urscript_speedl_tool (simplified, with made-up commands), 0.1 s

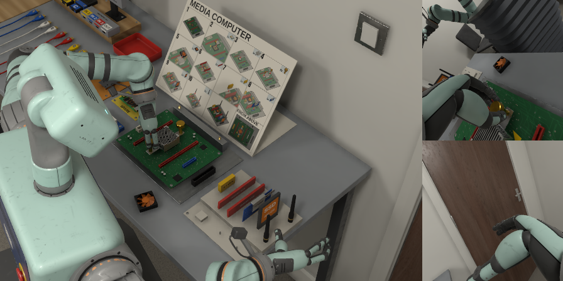R 193 1049 741, 34 35 87, 94 -11 -33, 81, tips 13 -10 103, 18 89 104, 3 90 105. L -157 1242 1191, 0 100 0, -37 0 93, 16, tips 14 -25 104, 18 -53 104, 3 -54 105. Base. Camera 1306, 1 72 69, 100 -1 0

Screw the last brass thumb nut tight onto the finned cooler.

right: speedl(in_tool([0.000, 0.000, 0.000, 0.00, 0.00, 0.00]), a=5)
right: rq_move(0)
right: set_thumb([0.000, 0.000, 0.000])
right: set_index([0.000, 0.000, 0.000])
right: set_middle([0.000, 0.000, 0.000])
left: speedl(in_tool([-0.002, 0.005, 0.001, 0.00, -0.01, 1.48]), a=5)
left: rq_move(252)
left: set_thumb([0.000, 0.000, 0.000])
left: set_index([0.000, 0.000, 0.000])
left: set_middle([0.000, 0.000, 0.000])
set_base([0.000, 0.000, 0.00])
